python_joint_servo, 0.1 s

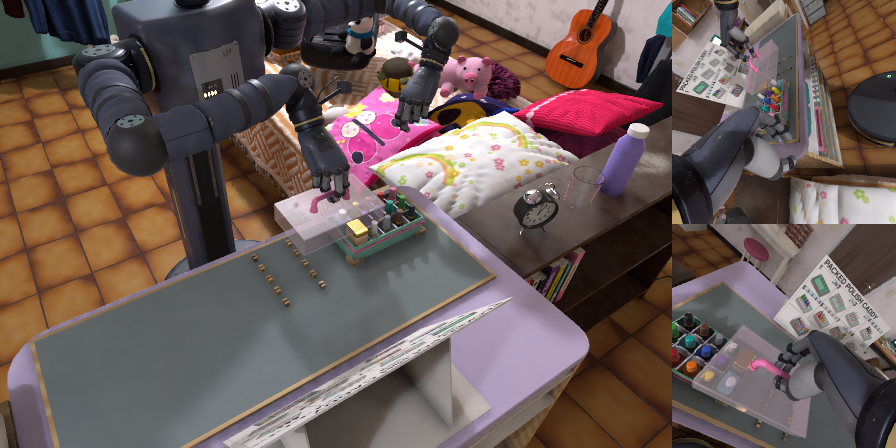R joints 96 18 -89 111 60 -97 98, 498 5 183, 0 0 -100, 99 -13 0, 8, tips 15 34 124, 23 57 126, 6 57 125, -10 42 56, -22 41 51. L joints 70 89 -68 112 121 -71 -57, 401 350 161, 0 1 -100, -26 97 1, 24, tips 15 -27 124, 24 -66 125, 6 -66 125, -10 -40 66, -21 -39 60. Torso joints 682. Base. Camera 1075 -532 831, -53 51 -68, 67 74 3
right.servo_j([1.669, 0.310, -1.557, 1.930, 1.040, -1.687, 1.709])
right.gripper.move(0.008)
right.move_thumb(0.015, 0.034, 0.124)
right.move_index(0.023, 0.057, 0.126)
right.move_middle(0.006, 0.057, 0.125)
right.move_ring(-0.010, 0.042, 0.056)
right.move_little(-0.022, 0.041, 0.051)
left.servo_j([1.228, 1.555, -1.178, 1.952, 2.106, -1.237, -0.992])
left.gripper.move(0.024)
left.move_thumb(0.015, -0.027, 0.124)
left.move_index(0.024, -0.066, 0.125)
left.move_middle(0.006, -0.066, 0.125)
left.move_ring(-0.010, -0.040, 0.066)
left.move_little(-0.021, -0.039, 0.060)
torso.move(0.682)
base.move(0.000, 0.000, 0.000)

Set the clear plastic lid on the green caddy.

right.servo_j([1.666, 0.152, -1.560, 1.778, 1.026, -1.697, 1.725])
right.gripper.move(0.000)
right.move_thumb(0.015, 0.043, 0.121)
right.move_index(0.022, 0.054, 0.124)
right.move_middle(0.005, 0.053, 0.123)
right.move_little(-0.021, 0.040, 0.052)
left.servo_j([1.225, 1.557, -1.181, 1.953, 2.107, -1.233, -0.995])
left.move_little(-0.021, -0.039, 0.059)
torso.move(0.683)
